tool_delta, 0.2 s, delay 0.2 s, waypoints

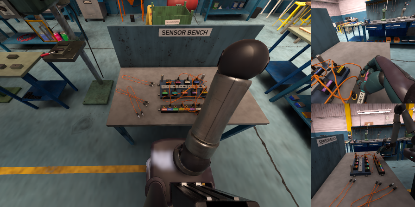R 382 639 407, 1 70 71, 100 -6 4, 10, tips 15 29 124, 15 65 126, 6 43 72, -10 40 65, -21 39 58. Base. Head 0 57. Camera 763, 0 84 54, 100 0 0

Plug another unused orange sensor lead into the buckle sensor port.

R552441450493473484501t500499500i500500500m500501502r500500501l500500500 B500500500
